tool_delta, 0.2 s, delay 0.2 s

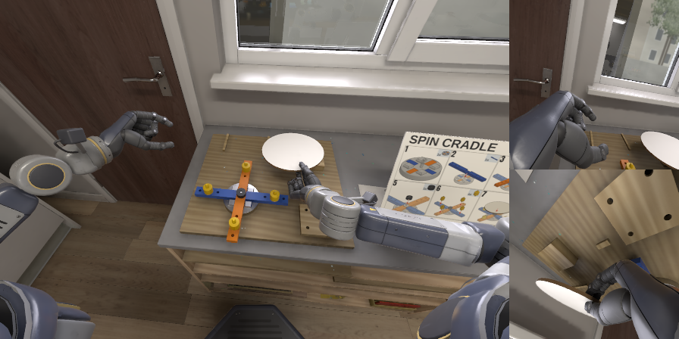R 141 458 394, -17 -6 98, -2 100 5, 0, tips 15 38 124, 24 54 124, 7 54 124, -10 42 56, -22 42 51. L -216 325 392, 77 53 36, 18 36 -92, 27, tips 15 -18 124, 15 -76 126, 6 -44 74, -10 -40 66, -22 -40 59. Base. Head 0 50. Camera 604, 0 76 65, 100 0 0

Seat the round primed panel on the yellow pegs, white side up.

R423500459501468503499t504529486i497489496m498489495r500501499l500500500 L500500500500500500501t500500500i500499500m500500500r500500500l500500500 B500500500
